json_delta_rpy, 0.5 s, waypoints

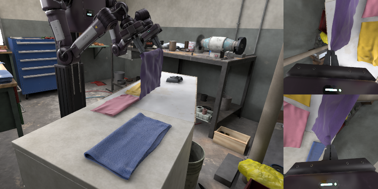R 517 -110 1074, 59 0 -80, 70 50 51, 2. L 518 114 1074, 60 0 -80, -80 0 -60, 3. Base. Camera 906 -868 1160, -42 84 -34, 89 46 4

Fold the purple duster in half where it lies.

{"right": {"position": {"x": 0.2, "y": 0.0, "z": 0.0}, "grip": 0.03}, "left": {"position": {"x": 0.2, "y": 0.0, "z": -0.1}, "rotation": {"roll": 0.1, "pitch": 0.0, "yaw": 0.0}, "grip": 0.03}}
